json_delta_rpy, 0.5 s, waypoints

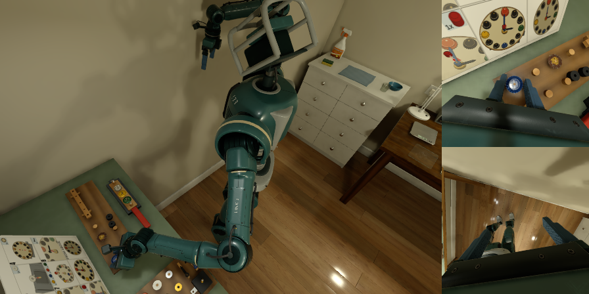R 328 -267 1274, 8 -2 -100, 0 -100 2, 110. L 375 561 879, 55 20 -81, 35 -94 1, 37. Base. Camera 31 741 1810, 11 -67 -73, -95 -28 11

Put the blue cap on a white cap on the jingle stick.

{"left": {"position": {"x": 0.5, "y": -1.3, "z": 18.0}, "grip": 0.28}}
